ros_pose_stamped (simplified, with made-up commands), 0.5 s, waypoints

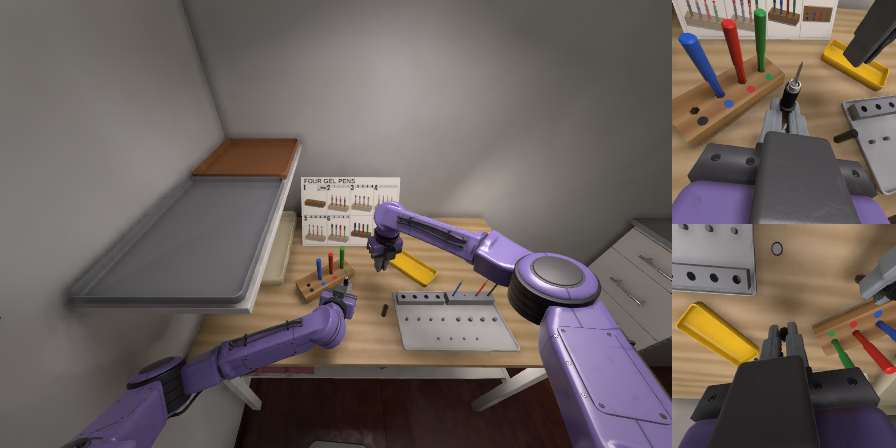R 611 -107 910, -1 0 -100, -32 95 0, 11. L 545 3 871, 84 -21 -50, -24 -97 0, 11. Base. Camera 135 6 1493, 76 5 -65, 7 -100 0
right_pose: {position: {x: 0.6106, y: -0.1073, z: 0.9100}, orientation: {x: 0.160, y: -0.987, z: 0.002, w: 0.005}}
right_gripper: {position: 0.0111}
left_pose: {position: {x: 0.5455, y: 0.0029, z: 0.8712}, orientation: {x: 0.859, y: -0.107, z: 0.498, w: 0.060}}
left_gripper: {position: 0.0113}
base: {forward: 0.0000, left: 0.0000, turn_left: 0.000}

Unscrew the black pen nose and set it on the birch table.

right_pose: {position: {x: 0.6114, y: -0.1078, z: 0.7902}, orientation: {x: 0.164, y: -0.987, z: 0.001, w: 0.000}}
right_gripper: {position: 0.0000}
left_pose: {position: {x: 0.5454, y: 0.0030, z: 0.8712}, orientation: {x: 0.858, y: -0.107, z: 0.498, w: 0.060}}
left_gripper: {position: 0.0003}
base: {forward: 0.0001, left: 0.0000, turn_left: 0.000}
